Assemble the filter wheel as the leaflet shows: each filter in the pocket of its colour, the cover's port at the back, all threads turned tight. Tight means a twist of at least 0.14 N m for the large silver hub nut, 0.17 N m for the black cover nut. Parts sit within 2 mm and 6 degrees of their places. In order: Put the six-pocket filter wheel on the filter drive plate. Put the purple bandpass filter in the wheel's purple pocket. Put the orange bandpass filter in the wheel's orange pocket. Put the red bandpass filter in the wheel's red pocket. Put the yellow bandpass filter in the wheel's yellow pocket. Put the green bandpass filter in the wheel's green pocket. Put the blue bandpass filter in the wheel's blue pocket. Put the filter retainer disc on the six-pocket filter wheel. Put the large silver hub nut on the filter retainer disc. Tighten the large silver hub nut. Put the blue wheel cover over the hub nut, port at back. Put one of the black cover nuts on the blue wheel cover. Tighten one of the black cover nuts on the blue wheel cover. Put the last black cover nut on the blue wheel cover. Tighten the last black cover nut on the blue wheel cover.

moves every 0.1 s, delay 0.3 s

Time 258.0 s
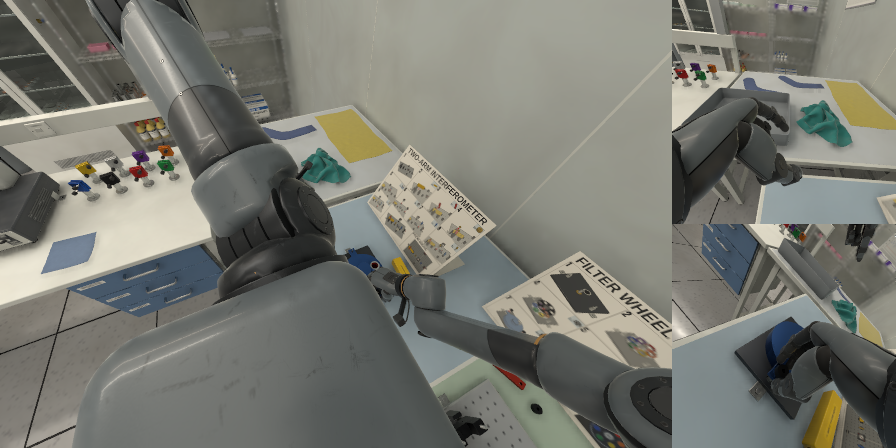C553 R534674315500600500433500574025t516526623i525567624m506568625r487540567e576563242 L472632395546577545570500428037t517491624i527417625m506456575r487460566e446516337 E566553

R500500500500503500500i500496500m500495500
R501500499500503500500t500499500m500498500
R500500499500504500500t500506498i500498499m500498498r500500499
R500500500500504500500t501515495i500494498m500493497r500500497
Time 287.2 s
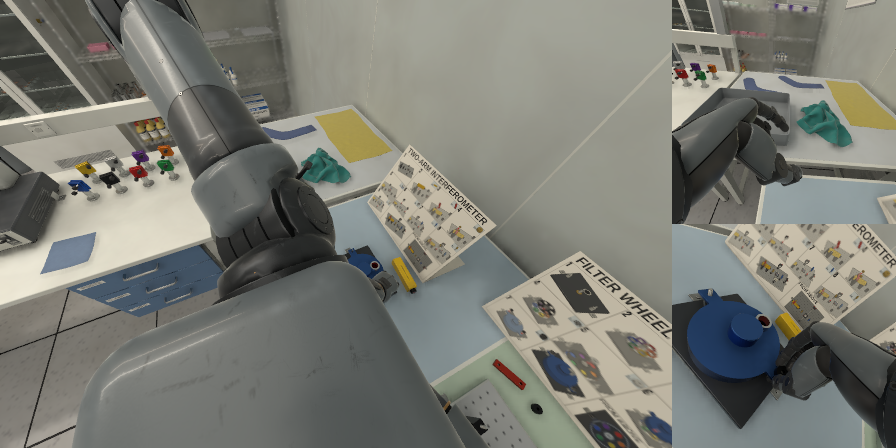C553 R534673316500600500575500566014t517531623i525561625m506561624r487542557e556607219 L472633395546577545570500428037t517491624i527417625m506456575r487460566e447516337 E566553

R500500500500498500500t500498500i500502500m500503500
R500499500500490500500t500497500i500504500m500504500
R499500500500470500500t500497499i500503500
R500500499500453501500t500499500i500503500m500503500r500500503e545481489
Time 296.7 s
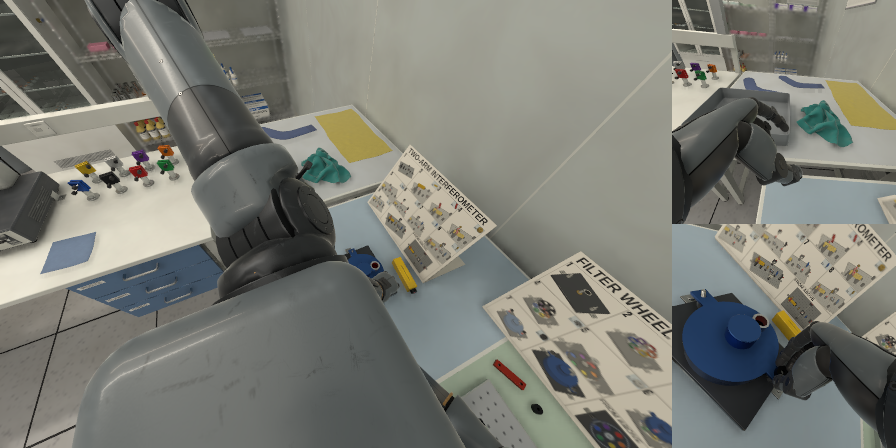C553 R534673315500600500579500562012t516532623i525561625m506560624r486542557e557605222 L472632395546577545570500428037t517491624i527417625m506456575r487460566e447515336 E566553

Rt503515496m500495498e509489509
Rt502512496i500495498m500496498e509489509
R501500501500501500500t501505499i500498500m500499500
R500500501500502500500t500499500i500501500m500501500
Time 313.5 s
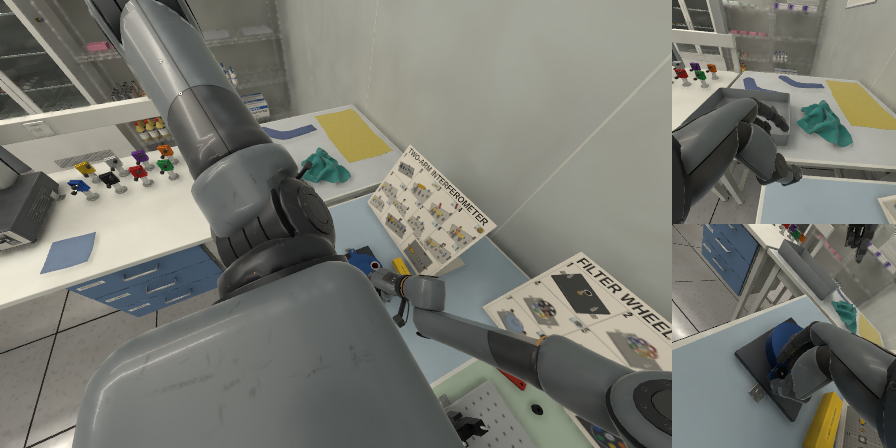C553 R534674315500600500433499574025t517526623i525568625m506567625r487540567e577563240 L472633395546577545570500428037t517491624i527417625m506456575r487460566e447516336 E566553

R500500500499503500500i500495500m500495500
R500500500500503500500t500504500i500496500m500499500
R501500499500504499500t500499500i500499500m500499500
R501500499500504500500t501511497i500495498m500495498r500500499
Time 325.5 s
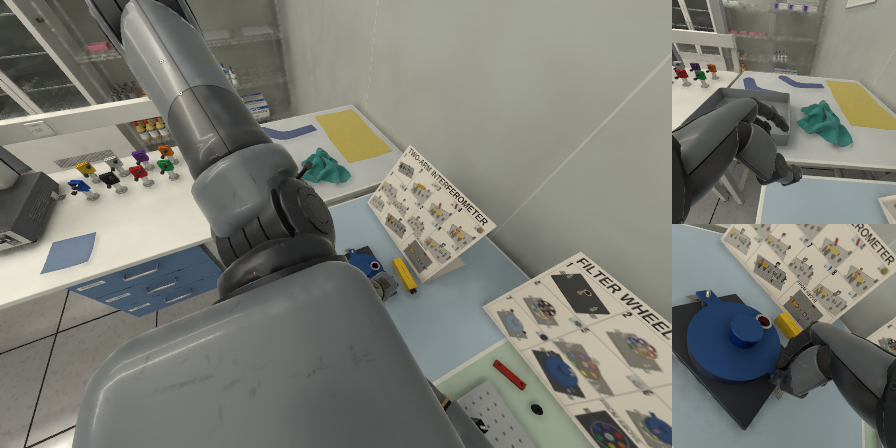C553 R534674316500600501577500563008t523536622i525559623m506562624r486543557e556606221 L472633395546577545570500428037t517491624i527417625m506456575r487460566e447516336 E566553

R501501499499493500500t496498500i500503500m500503500
R500501500500475500500t497497499i500504500m500504500
R499501499500457500500i500503500m500502500
R500501498500449501500t499498499i500501500
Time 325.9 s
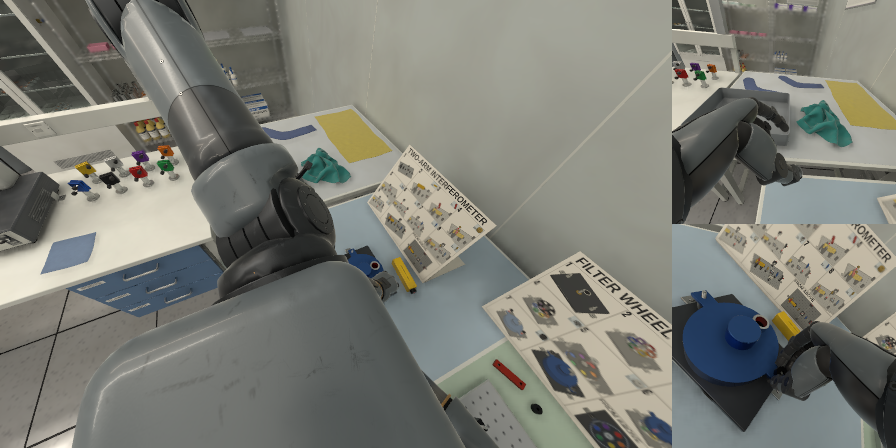C553 R534674316500600500577500564018t517529623i525562624m506564624r486543557e557606221 L472633395546577545570500428037t517491624i527417625m506456575r487460566e446516337 E566553

R500500498500446501500t500499500i500501500r500499503
R499499498501445501500t501499501i500501501m500501500r500498506e540459509
R498499498501447501500i500502501r500497507
R499499499500453501500t501500501r500499506
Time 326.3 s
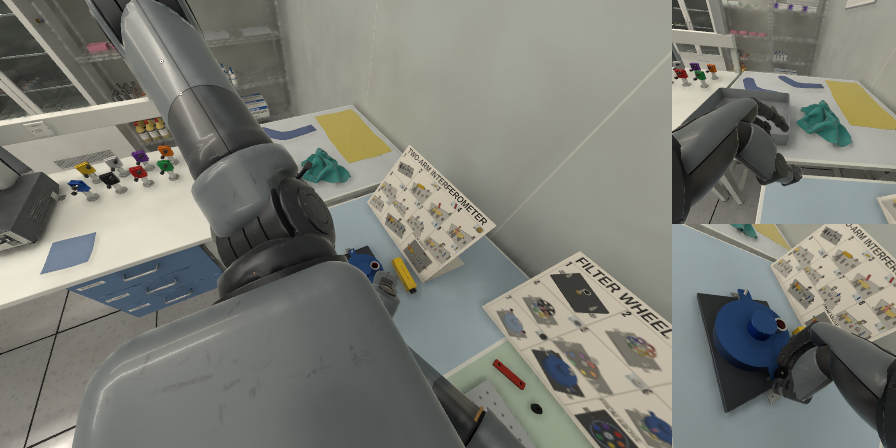C553 R534674315501600499526501597023t515526622i525565624m506566624r486543557e573598217 L472633395546577545570500428037t517491624i527417625m506456575r487460566e446516337 E566553

R499499499500459502500i500501500r500500504
R501499499500472502500
R504499500500488500500r500500502
R502499499500497500500
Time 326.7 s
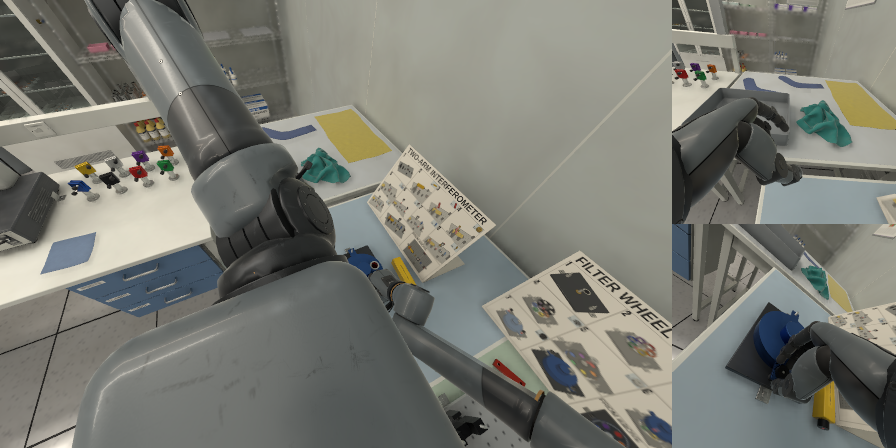C553 R533674315501600500453500588025t516526624i525567625m506567624r487540564e581573232 L472632395546577545570500428037t517491624i527417625m506456575r487460566e446516337 E566553

hold
hold
hold
R499500501500501500500t500504500i500497500m500497500
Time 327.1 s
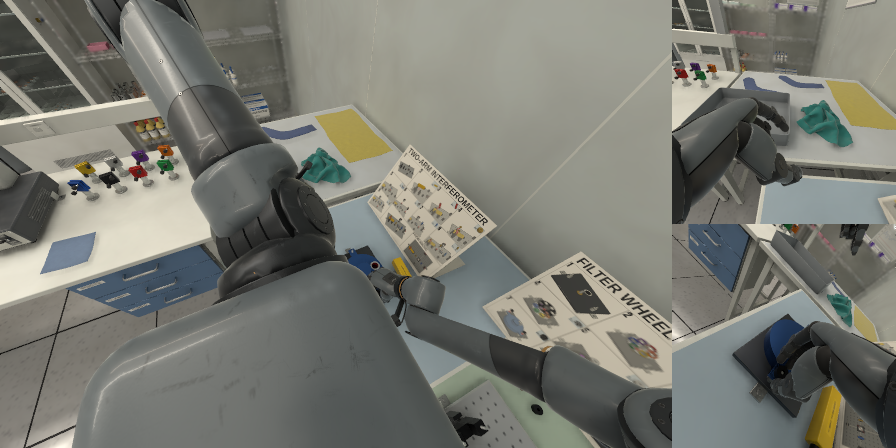C553 R534674315500600500438500579025t517526624i525567625m506567624r487540567e580566237 L472633395546577545570500428037t517491624i527417625m506456575r487460566e446516336 E566553

R499500501500503500500t500506500i500495500m500495500e503508494
R500500500500503500500e505512490
R501500499500503500500t500501500i500495500m500495500
R500499499500504500500t501504499i500499500m500500499
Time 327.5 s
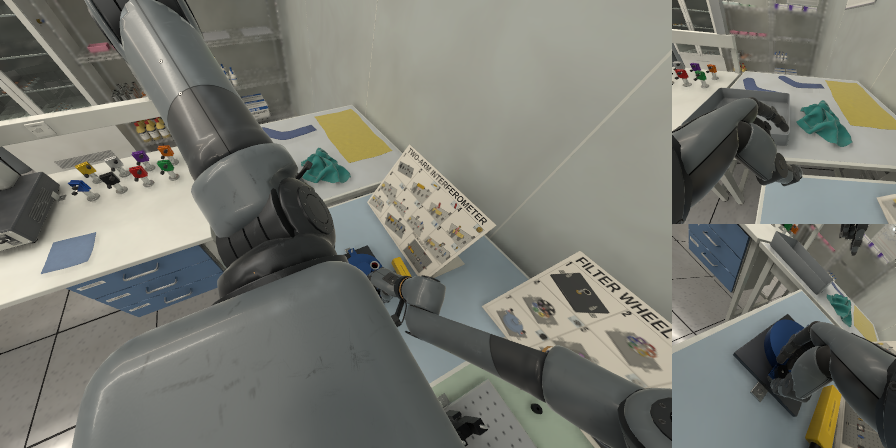C553 R534674315500600500439500580022t517528624i525566625m506566624r487540567e580568236 L472633395546577545570500428037t517491624i527417625m506456575r487460566e446516336 E566553

R500500500500504500500t501513496i500496498m500496498r500500498
R500500500500503500500t502521493i499492497m500492496r500500497
R499499501500506500500t502521493i499490497m500490496
R498500501500518500500i499491497r500500497
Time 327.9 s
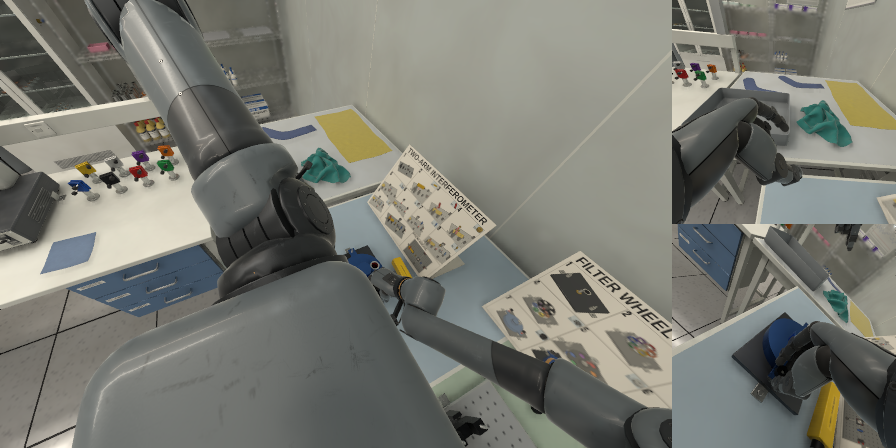C553 R534674315500600500444500583016t517530624i525563625m506563624r487540567e582572232 L472632395546577545570500428037t517491624i527417625m506456575r487460566e446516337 E566553

R499499501500531500500t502522492i499491497m500490496r500500497
R501499501500526500500t502521492i500493497m500491496
Rt503519493i500495498r500500497
hold
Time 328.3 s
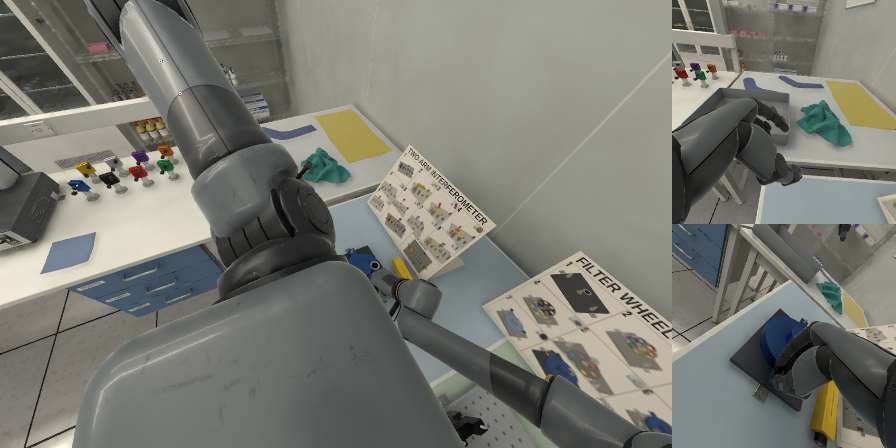C553 R533674315500600499461500592012t516533623i525559624m506562624r487541563e581587221 L472632395546577545570500428037t517491624i527417625m506456575r487460566e446515336 E566553

R502499502500501500500t504517494r500500497
Ri500496499r500501497
Rt505519493i500495498
R501499501500509500500t505526489i499491497m500487494
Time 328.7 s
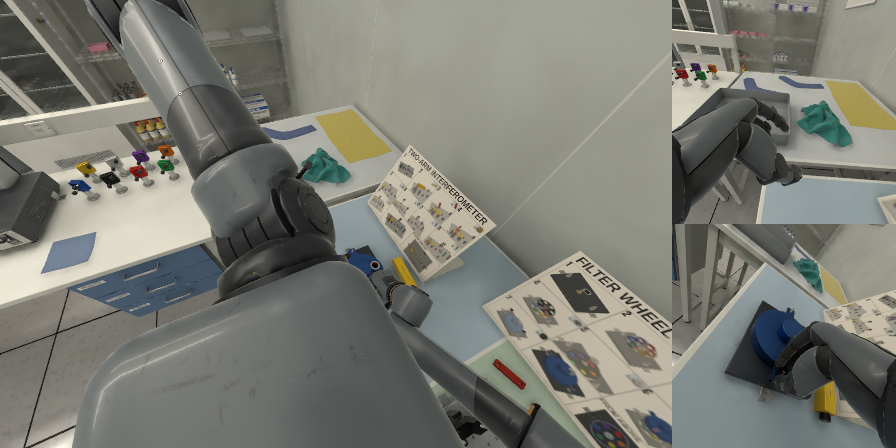C553 R534674315500600500477500597012t515533623i525559623m506563624r487541560e580591219 L472632395546577545570500428037t517491624i527417625m506456575r487460566e447516337 E566553

R502499502500519500500t505527489i499490496m500486494r500501499
R502499502501516499500t505528488i499488496m500485494
R502499502501507499500r500501499
hold
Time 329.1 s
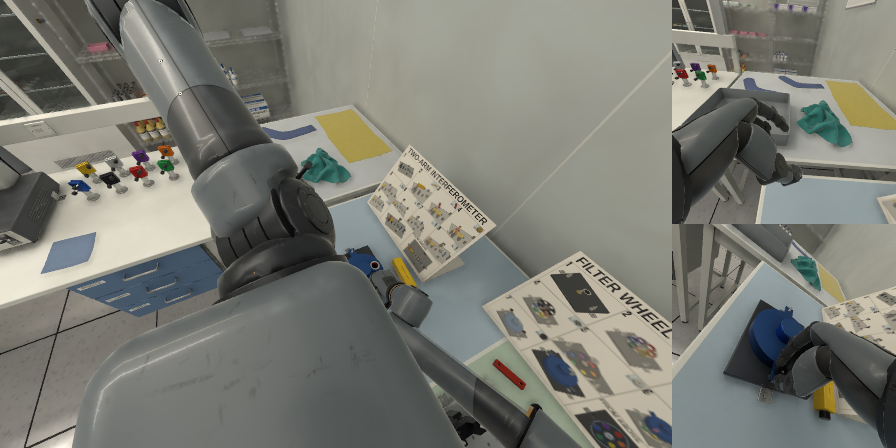C553 R534674315499600499486501599011t515533623i525560624m506562624r487542557e577596216 L472632395546577545570500428037t517491624i527417625m506456575r487460566e446515337 E566553

hold
R503499501500511500500t508529488
R503499501500520500500e486513496
R503500501500515500500
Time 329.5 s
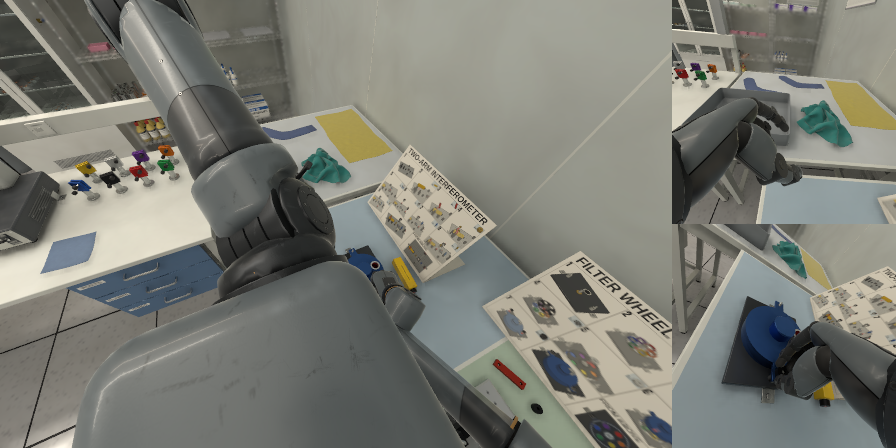C553 R534674315500600500496500600011t514533623i525559624m506561624r486543556e576598215 L472632395546577545570500428037t517491624i527417625m506456575r487460566e447516337 E566553

Rt510529488m500486493
hold
R504500501t512530488i499490496
R504500501499503499500
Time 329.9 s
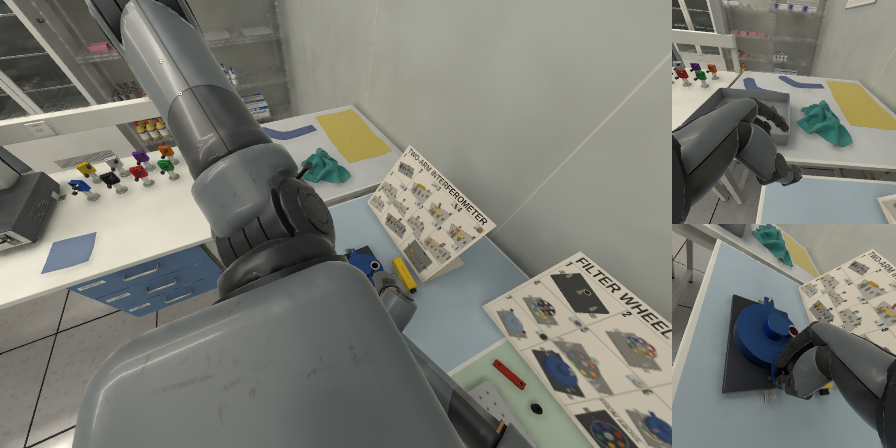C553 R534674315499600500514500599011t512533623i525558624m506562624r486543556e572602214 L472633395546577545570500428037t517491624i527417625m506456575r487460566e447516337 E566553

R504500501499512499500
R505500501500520500500
R505499500500515500500t513530487
hold
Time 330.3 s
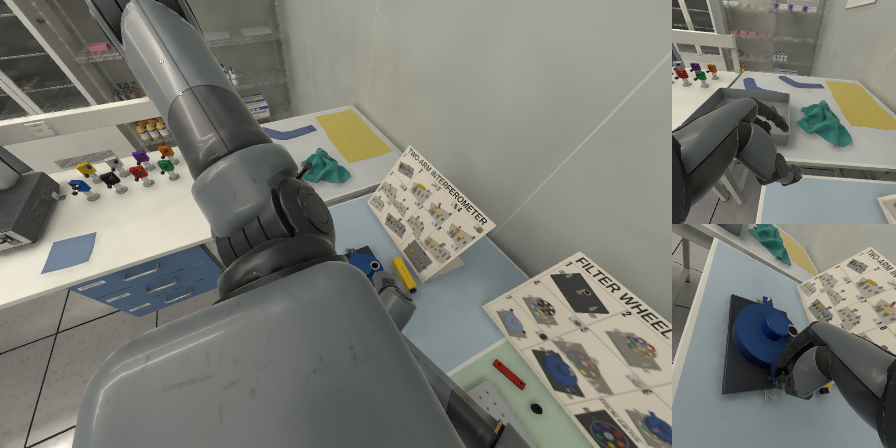C553 R534674315500600500517500598011t513532623i525559624m506562624r486543556e570603214 L472633395546577545570500428037t517491624i527417625m506456575r487460566e447516337 E566553

R505500500
R506500499500502499500t501525489m500484492
Rt496522490i499490496m500485494
hold
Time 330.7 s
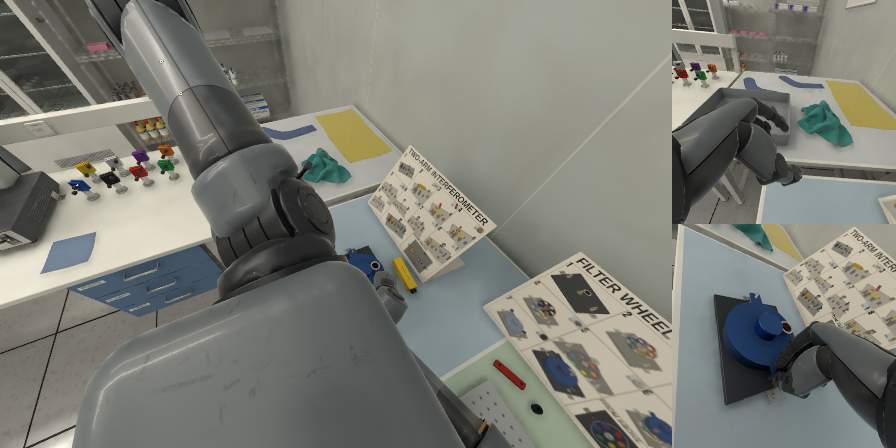C553 R534674315499600500533500595007t523536622i524557623m506562624r486543556e567605213 L472633395546577545570500428037t517491624i527417625m506456575r487460566e447516336 E566553

Rt496516492m500487494
R506501497499500498500t495508497i500495498m500492496r500499502
R506501497498500497500t494491502i501505501m500502499r500499505
Rt493480504i501512502m500508500r500498509
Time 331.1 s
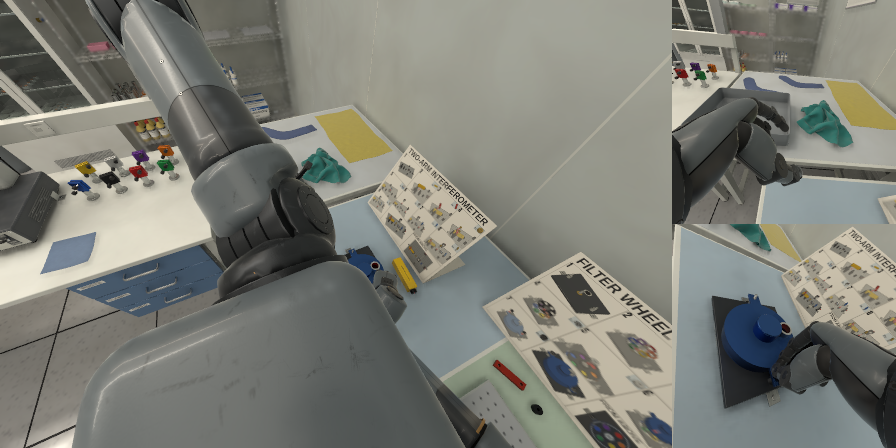C553 R534673316499600501534500594000t527546619i524556623m506560624r486543556e566605213 L472633395546577545570500428037t517491624i527417625m506456575r487460566e447516336 E566553

R506501497t492477504i501512501m500510500r500499508
Rt491477504i501508501m500508501
R503500498t490484501m500503500
R501488498500501500500t495497500r500500501
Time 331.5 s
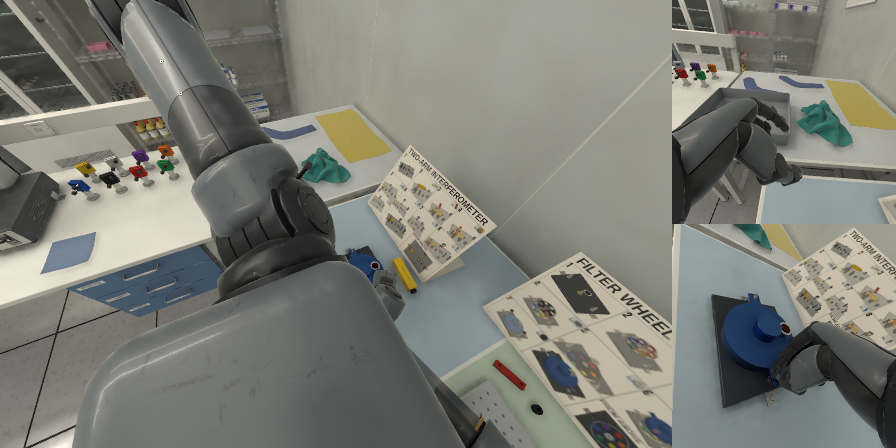C553 R534673316501600499533500594011t525537621i525564624m506565624r487541563e566605214 L472633395546577545570500428037t517491624i527417625m506456575r487460566e447516336 E566553

R503477495501502499500t499503499
R514476484503507498500t502506500e515498483 L498500500
R527483471504513498500e517501470
R535489463505516498500e515504461
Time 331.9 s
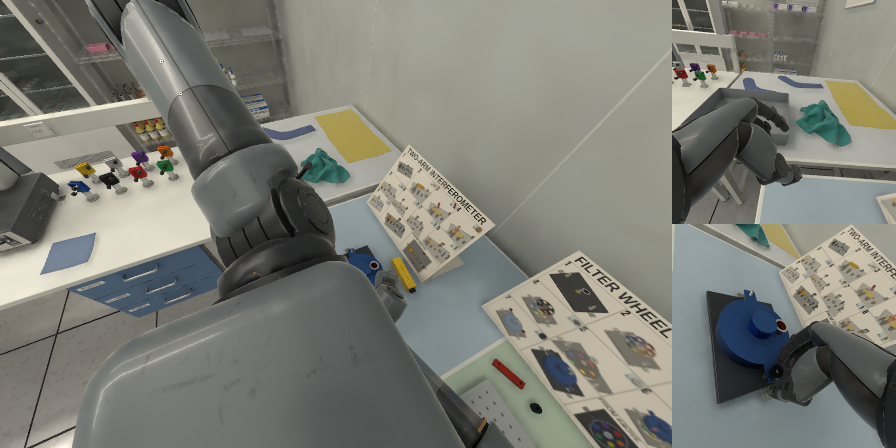C553 R535670315502600499535500594034t515519624i526569625m506570624r487541566e568605212 L472633395546577545570500428037t517491624i527417625m506456575r487460566e446516336 E566553

R538494460505517498500e511504458
R538496460505518497500e508503458 L501499499
R537497461505518497500e506501459
R537497461505518497500e504499460
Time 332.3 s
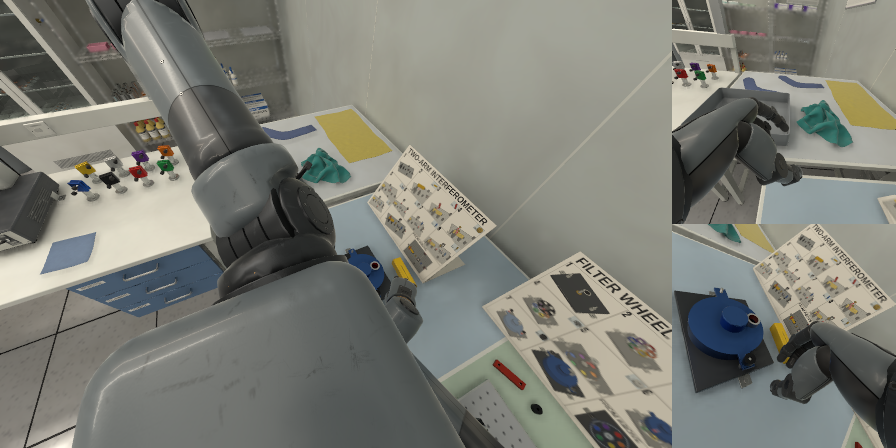C553 R545663304505600505549494587029t517524624i526569625m506570624r487541567e574605201 L472633395546577545570500428037t517491624i527417625m506456575r487460566e446516337 E566553

R537497461505518497500e502498461
R537497461505517497500e500496463
R537497461505518497500e499495464
R537496461505518498500e498493466
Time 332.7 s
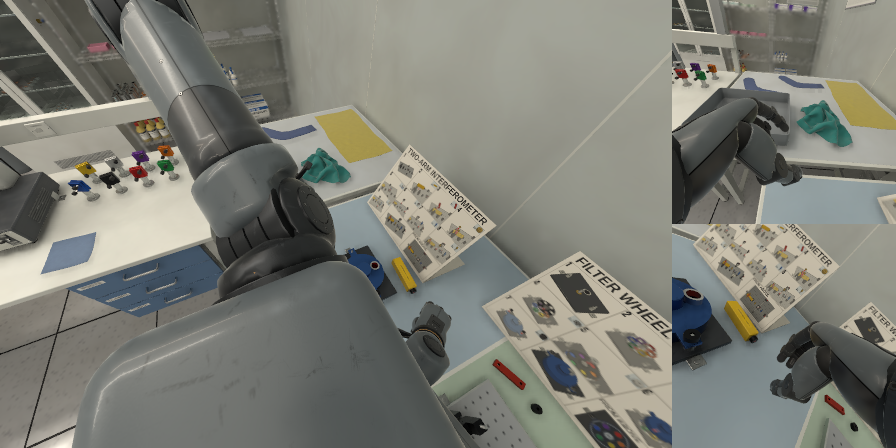C553 R564661286511599512572484567029t517524624i526569625m506570624r487541567e577605179 L472633395546577545570500428037t517491624i527417625m506456575r487460566e446516336 E566553

R536496462505517498500e497492468
R536496462505517497500e497491470
R536496462505518497500e496491472
R535496460505518497500e494490471
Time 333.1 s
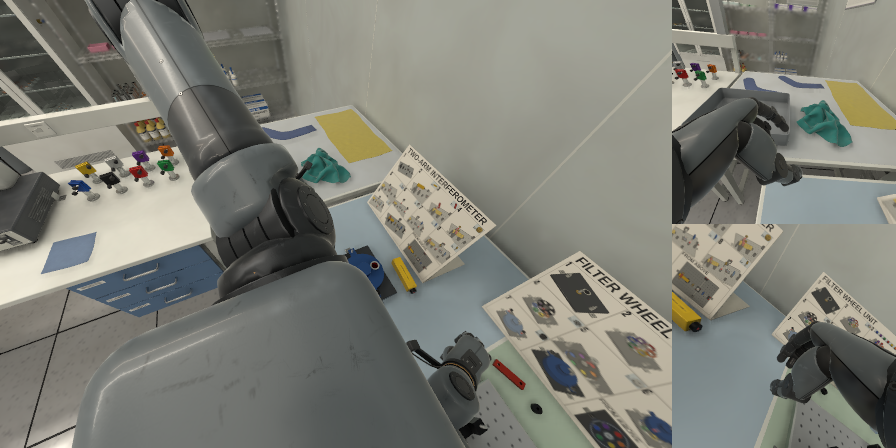C553 R580659269518597516586477544029t517524624i526569625m506570624r487541567e576602163 L472633395546577545570500428037t517491624i527417625m506456575r487460566e446516337 E566553

R532496458506517498500e493488471
R527496456507516499500e492485469
R523496453508516499500e491483469
R519496451508516499500e489480468 L500500500
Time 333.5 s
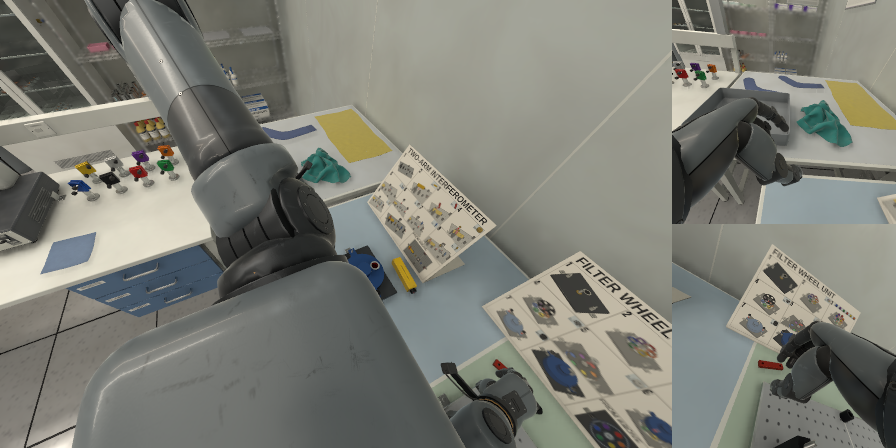C553 R596657252526595518594471518029t517524624i526569625m506570624r487541567e574597150 L472633395546577545570500428037t517491624i527417625m506456575r487460566e446516336 E566553

R516496449509516500500e487477468
R514495449510516500500e486474469
R513496449510516500500e487472471
R513496448510515500500e487470474
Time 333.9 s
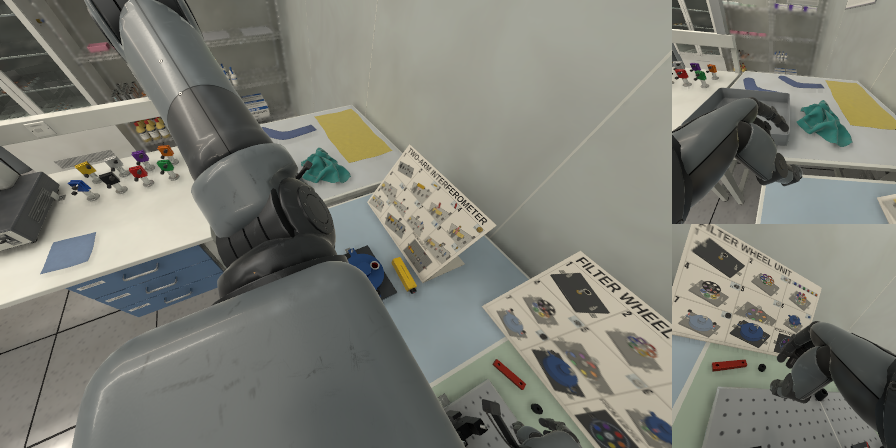C553 R606654231531592523595470491029t517524624i526569625m506570624r487541567e569588136 L472633395546577545570500428037t517491624i527417625m506456575r487460566e446516337 E566553

R513496448510515501500e489467477
R513496449510515501500e491466481
R513496450509515500500e493466485
R511496457508513500500e493471489
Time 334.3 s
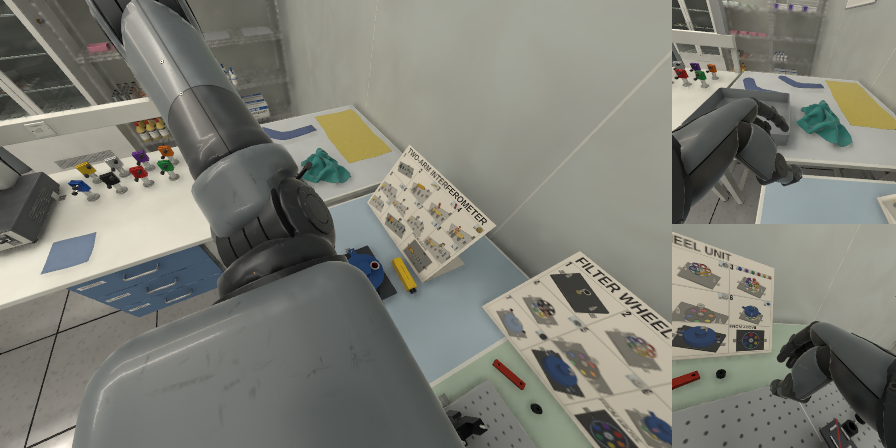C553 R612652209537588530590474465029t517524624i526569625m506570624r487541567e564574124 L472633395546577545570500428037t517491624i527417625m506456575r487460566e446516337 E566553

R508497465507510500500
R507498469506509500500e488486492
R508498470506510501500e474497488
R508497467506510501500e463503486
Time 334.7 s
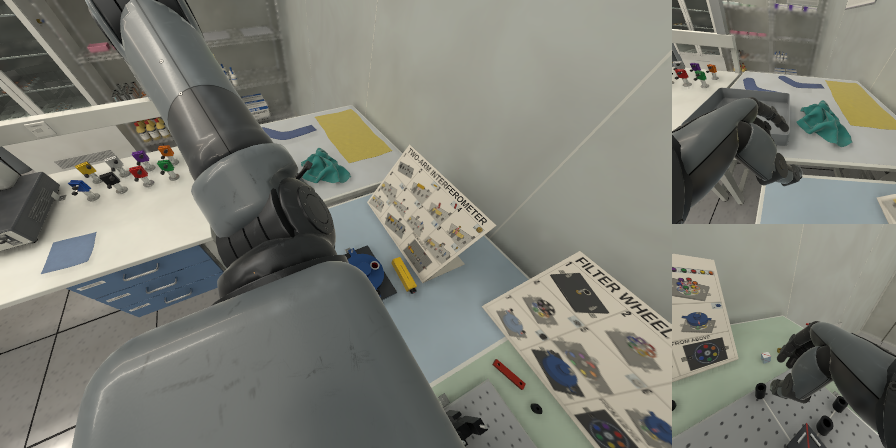C553 R617651189542584534581482445029t517524624i526569625m506570624r487541567e561561118 L472633395546577545570500428037t517491624i527417625m506456575r487460566e446516337 E566553

R508497464506510500500e460504487
R509496459507512500500e459505490
R511496454509514500500e457506492
R511496456508513500500e465505495
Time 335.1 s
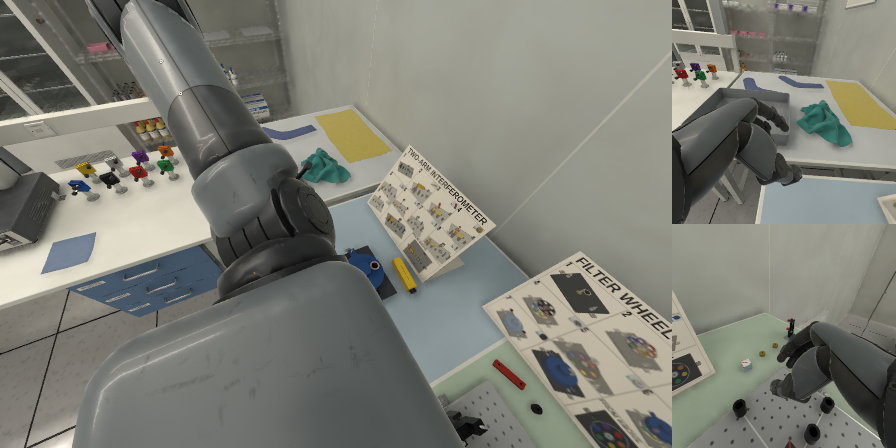C553 R621649175545582536573489432029t517524624i526569625m506570624r487541567e547560113 L472632395546577545570500428037t517491624i527417625m506456575r487460566e446515336 E566553

R508496466506510499500e475505498
R505497480503506499500e483507500
Re492504500
R501500499500501500500
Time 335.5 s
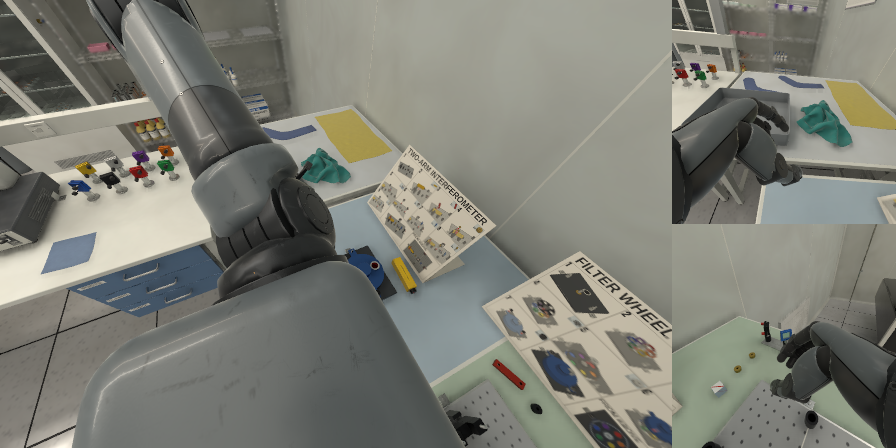C553 R626648157551578537559499420029t517524624i526569625m506570624r487541567e532561110 L472633395546577545570500428037t517491624i527417625m506456575r487460566e446516337 E566553

hold
hold
E491501
E467506
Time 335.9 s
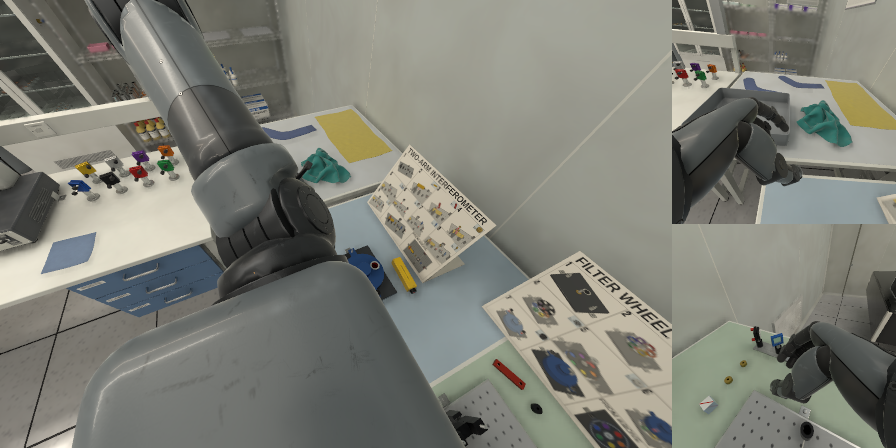C553 R627647154553577536556500417029t517524624i526569625m506570624r487541567e530562110 L472633395546577545570500428037t517491624i527417625m506456575r487460566e446516337 E566553

E433513
E400519
E379523
E371525
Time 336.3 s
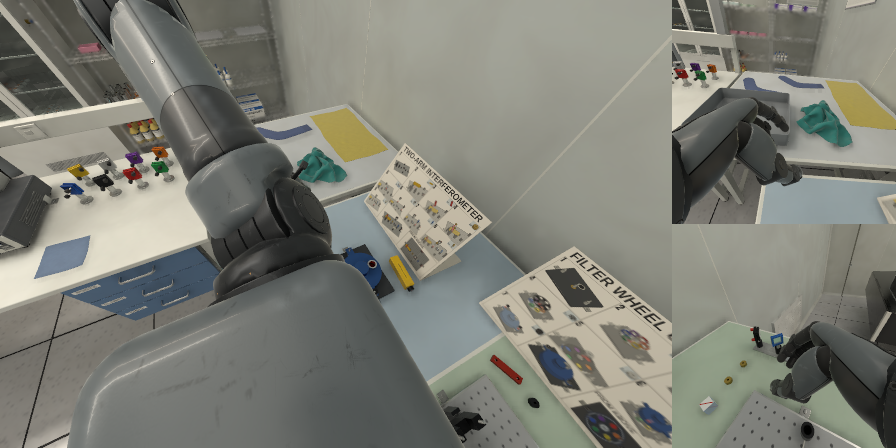C553 R632647163550577540562500422029t517524624i526569625m506570624r487541567e539562113 L460632393542577548575500434037t517491624i527417625m506456575r487460566e439515333 E562553

E380523
E405519
E441512
hold
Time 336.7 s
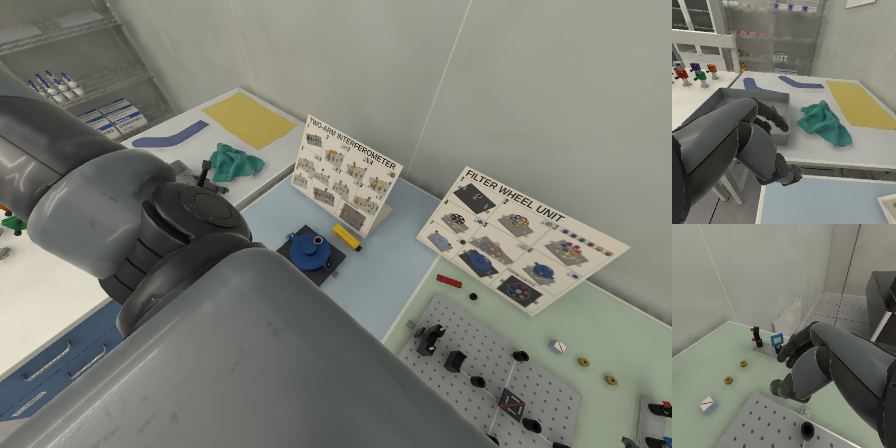C559 R648645238524577559592500462029t517524624i526569625m506570624r487541567e592561148 L386631353513577563598500479037t517491624i527417625m506456575r487460566e397514291 E532559

hold
hold
hold
hold
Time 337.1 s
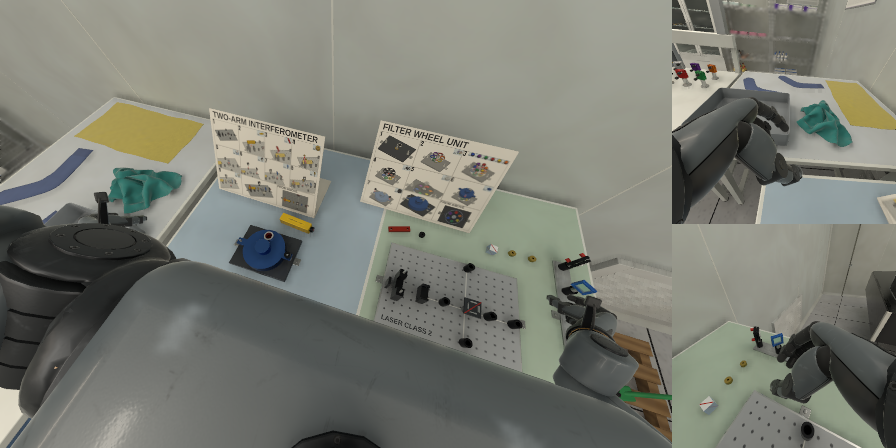C562 R642645277508577564599500487029t517524624i526569625m506570624r487541567e611560176 L359630320497577564600500505037t517491624i527417625m506456575r487460566e386513263 E517562

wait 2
Lt500502500i500497500m500500503
Lt500508501i501489501m500496520
Lt500516500i501485501m500474542
Lt500519498i502481498m500450544
Lt500514497m500443528
Lt500508498m500467509
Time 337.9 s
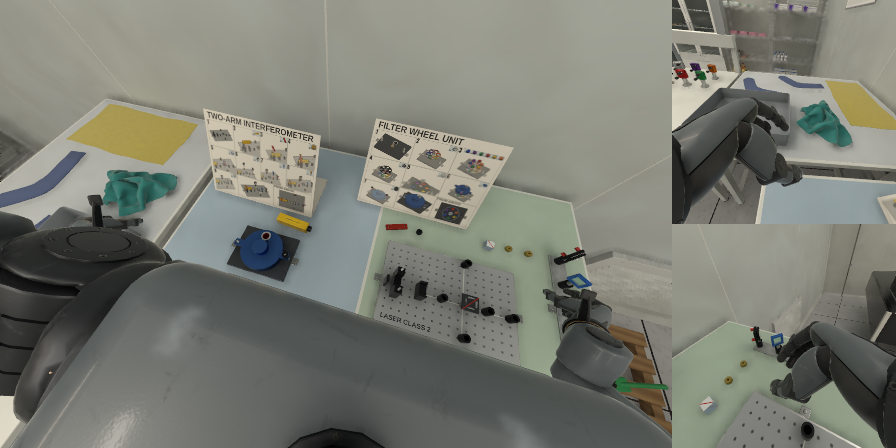C562 R642645278508577564599500488029t517524624i526569625m506570624r487541567e611560177 L358630320496577564600500506046t517495624i527410626m506455587r487460566e386513262 E517562

Li500497499m500481500
hold
hold
hold
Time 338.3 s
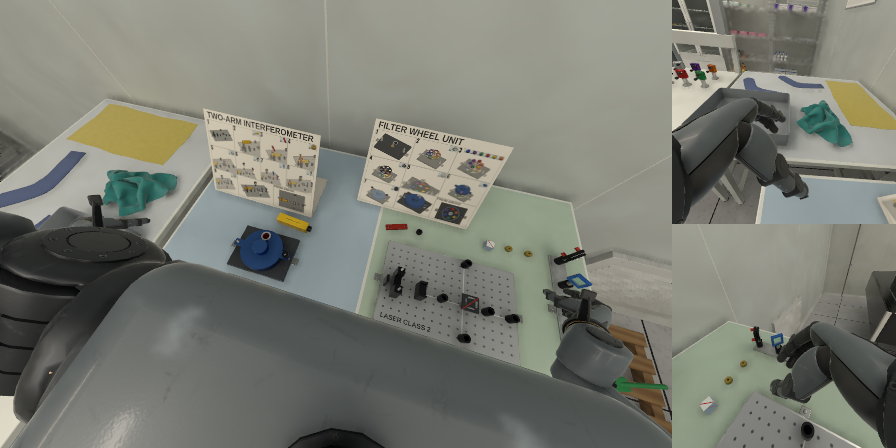C562 R642645278508577564599500488029t517524624i526569625m506570624r487541567e611560177 L358630320496577564600500506096t517512622i529395623m506400625r487460566e386513262 E517562

Lm500499500
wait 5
L502500502501500499500
L504501505503499498500
L508503508504498496500
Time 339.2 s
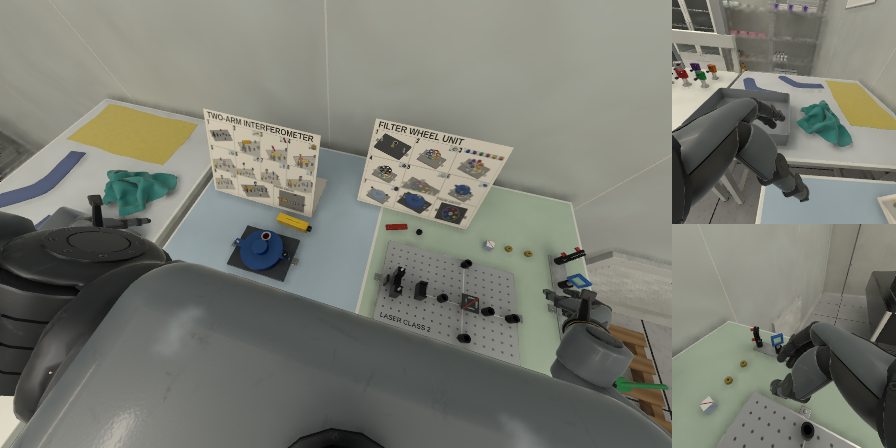C562 R642645278508577564599500488029t517524624i526569625m506570624r487541567e611560177 L358630320496577564600500506096t517513622i529394623m506393624r487460566e386513262 E517562

L512504512506497493500
L517505517509495491500
L521506520510494489500e497509514
L525507521511493486500e498510516
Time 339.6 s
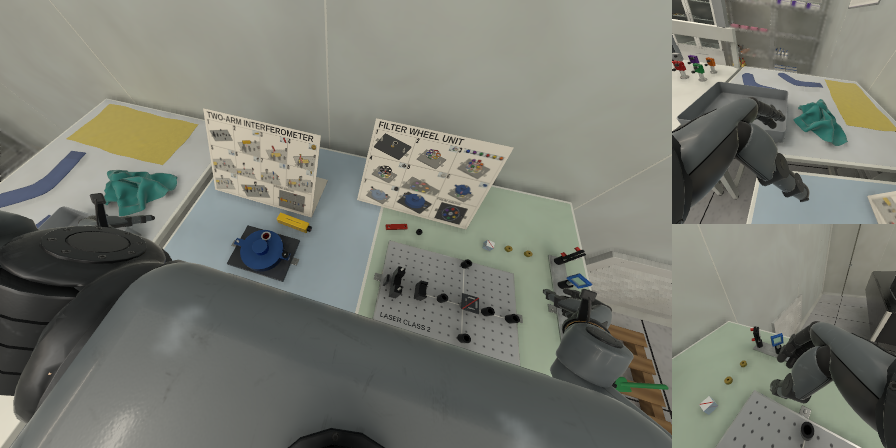C562 R642645278508577564599500488029t517524624i526569625m506570624r487541567e611560177 L362631323499573569599494508096t517513622i529394623m506393624r487460566e385514263 E517562

L529508523513492483500
L534509525514490481500
L538509526515488478500
L542510525516487476500
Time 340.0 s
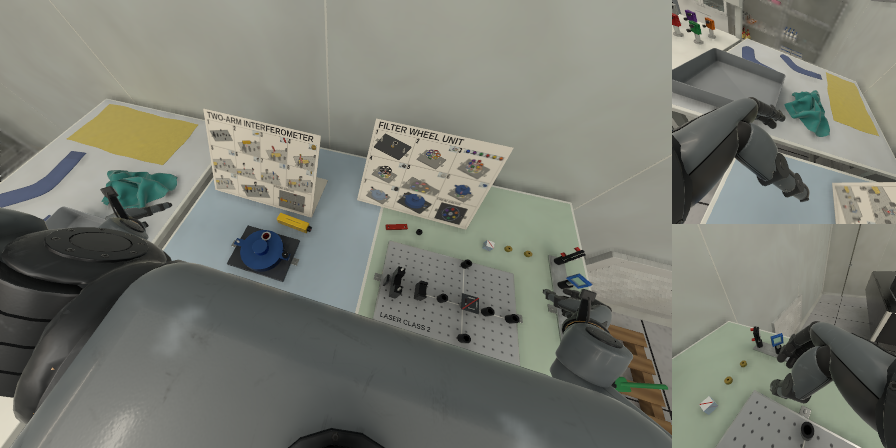C562 R642645278508577564599500488029t517524624i526569625m506570624r487541567e611560177 L373633333504559580594471516096t517513622i529394623m506393624r487460566e384519269 E517562

L546510524516486474500
L550510523515484471500
L553509521514482468500e501525519
L556509519514480465500e501528517
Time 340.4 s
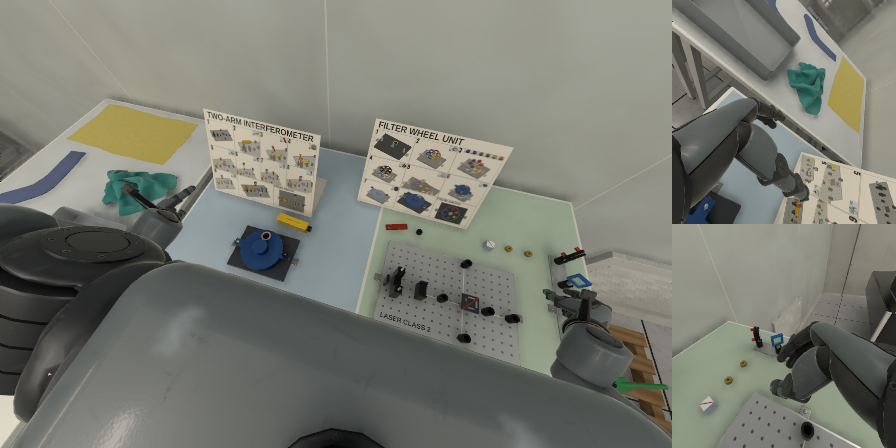C562 R642645278508577564599500488029t517524624i526569625m506570624r487541567e611560177 L391637345504536593574436522096t517513622i529394623m506393624r487460566e383528278 E517562

L559509514512478463500
L561507512511477461500
L564506509509476460500
L565504505507474458500
